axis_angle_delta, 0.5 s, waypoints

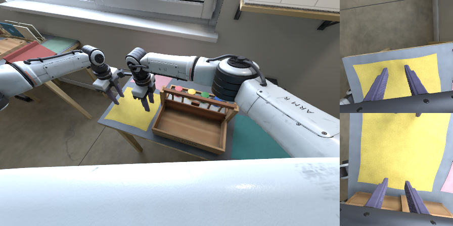R 496 93 51, 0 -1 -100, 94 -34 0, 47. L 562 275 32, 0 0 -100, 94 -34 0, 46. Base. Head -2 58. Camera 139 -2 541, 53 -2 -85, -3 -100 0

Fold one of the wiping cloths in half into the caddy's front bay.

right position: 0.0 0.0 -3.5; rotation: 0.62 -0.76 0.21 0.1
left position: 0.0 0.0 -1.6; rotation: -0.06 -0.80 -0.59 0.1
base: 0.0 0.0 0.0
